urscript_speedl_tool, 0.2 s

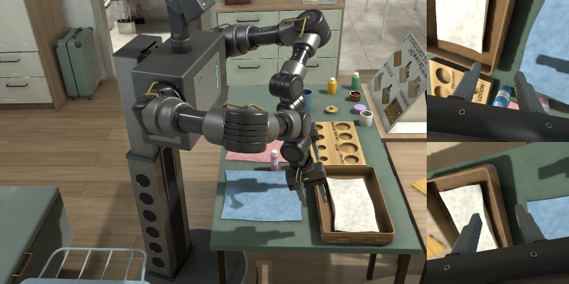R 245 963 1080, 29 96 -2, -95 29 8, 51. L 263 962 1296, 30 95 -3, -95 30 8, 50. Base. Camera 1081, -3 56 83, 100 6 0

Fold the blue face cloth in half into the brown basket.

speedl(in_tool([-0.056, 0.185, -0.031, -0.32, 0.00, 0.01]), a=5) # right
rq_move(128) # right
speedl(in_tool([-0.058, 0.184, -0.033, -0.32, -0.01, 0.03]), a=5) # left
rq_move(128) # left
set_base([0.000, 0.000, 0.00])
